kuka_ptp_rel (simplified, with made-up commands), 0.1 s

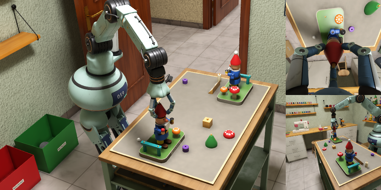R joints 31 39 71 3 66 3, 516 -314 204, 0 0 -100, 81 -58 0, 48, tips 0 -32 146, 28 16 146, -28 16 146. Torso joints 306. Base. Camera 1226 -1499 1126, -47 71 -52, 86 51 -9

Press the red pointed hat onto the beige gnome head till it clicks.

PTP_REL {A1 0.00, A2 0.20, A3 0.04, A4 0.01, A5 -0.24, A6 -0.02}
GRIP(33.8)
